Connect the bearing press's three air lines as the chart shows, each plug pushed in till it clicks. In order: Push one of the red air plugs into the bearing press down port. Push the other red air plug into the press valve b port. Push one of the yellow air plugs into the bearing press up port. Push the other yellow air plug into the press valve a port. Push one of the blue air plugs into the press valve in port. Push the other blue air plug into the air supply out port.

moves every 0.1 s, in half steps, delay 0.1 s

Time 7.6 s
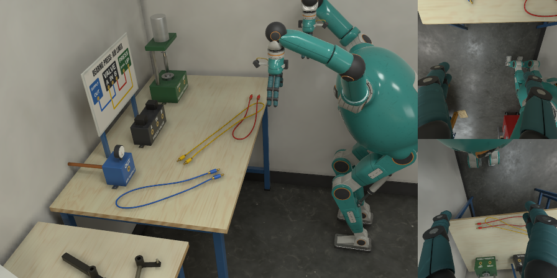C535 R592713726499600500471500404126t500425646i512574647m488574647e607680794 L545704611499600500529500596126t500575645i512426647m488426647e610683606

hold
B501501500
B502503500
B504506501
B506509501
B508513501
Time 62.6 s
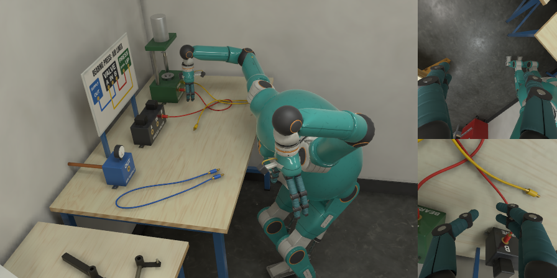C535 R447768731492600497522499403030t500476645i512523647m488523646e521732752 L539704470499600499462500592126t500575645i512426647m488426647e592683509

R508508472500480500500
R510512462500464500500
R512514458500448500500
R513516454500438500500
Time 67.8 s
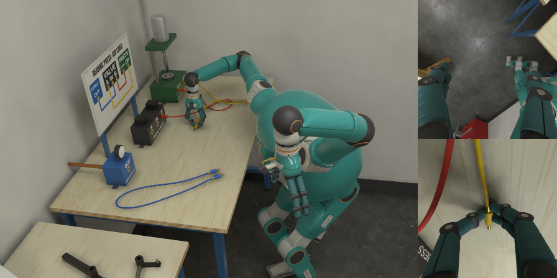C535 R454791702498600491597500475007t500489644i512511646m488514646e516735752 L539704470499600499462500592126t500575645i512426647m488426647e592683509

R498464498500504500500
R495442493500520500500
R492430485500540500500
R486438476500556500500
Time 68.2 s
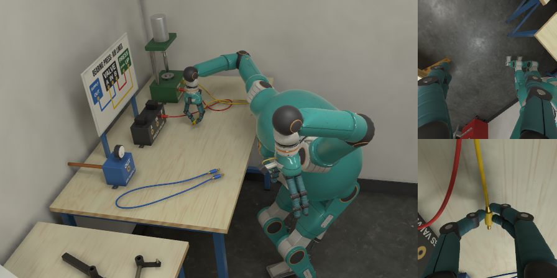C535 R454782701497600491594500465007t500489644i512511646m488514646e515734752 L539704470499600499462500592126t500575645i512426647m488426647e592683509

R481452467500566500500
R475466457500570500500
R470476452500570500500
R468488448500570500500
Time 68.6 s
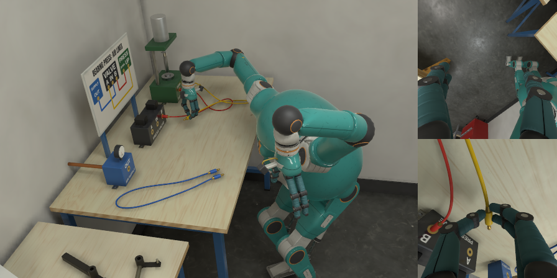C535 R449772693493600494565500424007t500489644i512511646m488514646e507730749 L539704470499600499462500592126t500575645i512426647m488426647e592683509

R468496446500572500500
R466502447500572500500
R464506449500570502500
R456510452500570502500
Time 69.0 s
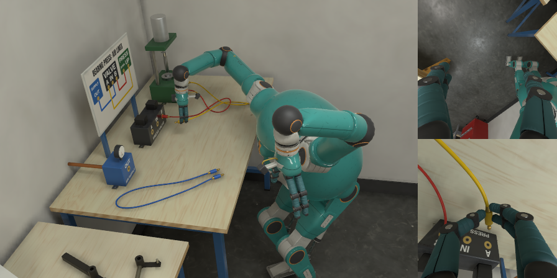C535 R442772681491600499517500401007t500489644i512511646m488514646e495723742 L539704470499600499462500592126t500575645i512426647m488426647e592683509

R449516455500566500500
R434526465498544500500
R426532479
R440528493
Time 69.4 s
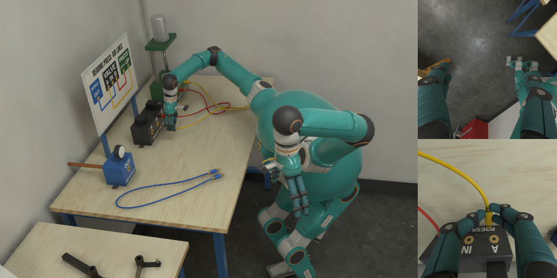C535 R429776673491600502478500402007t500489644i512511646m488514646e483717732 L539704470499600499462500592126t500575645i512426647m488426647e592683509

R462518502500500502500
R483510505
hold
R500500500
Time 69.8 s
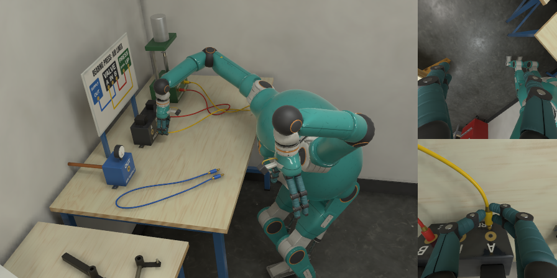C535 R421780673491600502478500402007t500489644i512511646m488514646e478716727 L539704470499600499462500592126t500575645i512426647m488426647e592683509

hold
R498500498
R490500500500504500500
R482500501500506500500
R478500501
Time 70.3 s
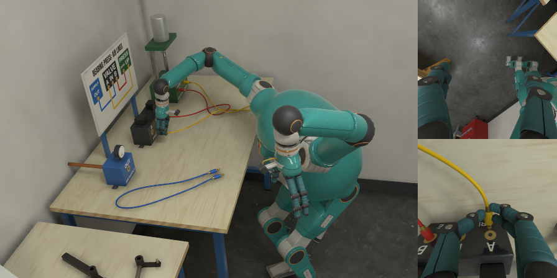C535 R420780673491600502476500403007t500489644i512511646m488514646e478716726 L539704470499600499462500592126t500575645i512426647m488426647e592683509

R478500503
R483500505
R484500504e493506495
R482500503
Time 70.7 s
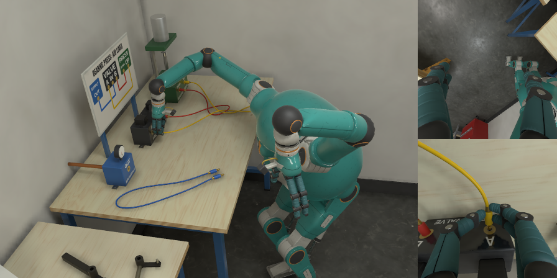C535 R416780673491600502476500403007t500489644i512511646m488514646e476715724 L539704470499600499462500592126t500575645i512426647m488426647e592683509

R483500505
R481500505
R479500505
R479500505
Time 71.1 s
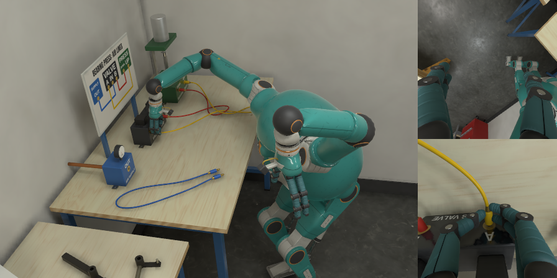C535 R413780674491600502476500403007t500489644i512511646m488514646e474716722 L540704470499600499462500592126t500575645i512426647m488426647e592683509

R477502506
R479502505
hold
R490502501
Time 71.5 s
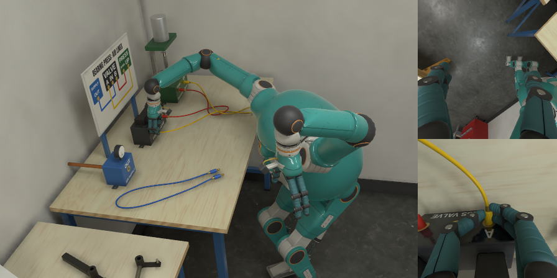C535 R411779674492600502476500403007t500489644i512511646m488514646e473716721 L540704470499600499462500592126t500575645i512426647m488426647e592683509

R496502501
R502502500
R506502499
R506502499
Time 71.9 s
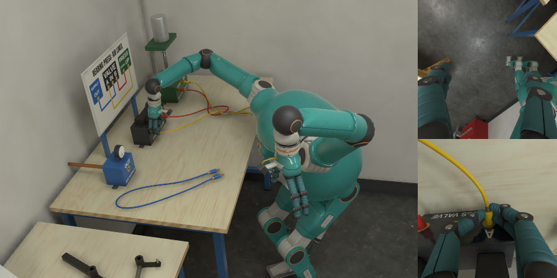C535 R412779674491600502476500403007t500489644i512511646m488514646e474716722 L539704470499600499462500592126t500575645i512426647m488426647e592683509

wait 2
Rt500521489i500483492m500482493
R502500500t500508496i500494497m500492497
Rt500493501i500507500m500504500
R502500500t500487501i500512500m500508500
R506490499t500487501i500513500m500509500
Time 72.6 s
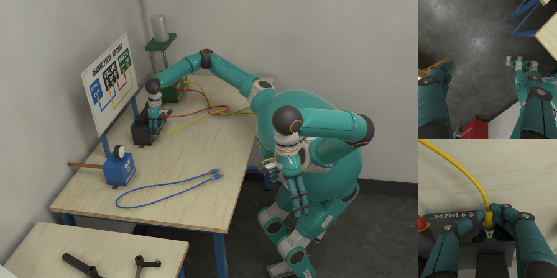C535 R412779674490600502476500403012t500486644i512513646m488516646e474716722 L539704470499600499462500592126t500575645i512426647m488426647e592683509

R512478496t500491501i500508501
R529466492500500498500t500497500m500502500
R547462489
R559466487t500501500i500499500
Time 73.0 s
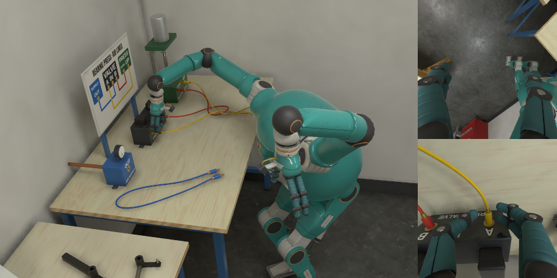C535 R417774673491600502476500403032t500475645i512524647m488524646e476715724 L539704470499600499462500592126t500575645i512426647m488426647e592683509

R565472486
R553482488500500498500
R535490491
R516496496
